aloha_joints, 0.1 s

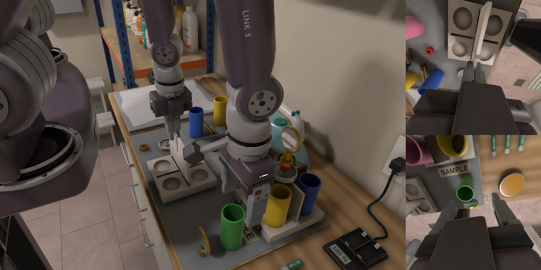R joints 14 24 29 115 1 12 -15, 355 -259 1048, 0 1 -100, 0 -100 -1, 75. L joints -29 32 26 114 1 8 -62, 328 40 1020, -1 0 -100, -100 0 1, 5. Torso joints 895. Base. Camera 152 -543 1439, 34 74 -58, 91 -42 -1
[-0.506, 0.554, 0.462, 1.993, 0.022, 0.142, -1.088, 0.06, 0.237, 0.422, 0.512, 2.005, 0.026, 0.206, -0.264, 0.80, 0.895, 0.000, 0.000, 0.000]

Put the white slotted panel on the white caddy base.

[-0.493, 0.547, 0.485, 1.981, 0.127, 0.130, -1.206, 0.00, 0.237, 0.423, 0.511, 2.003, 0.025, 0.208, -0.262, 0.80, 0.895, 0.000, 0.000, 0.000]
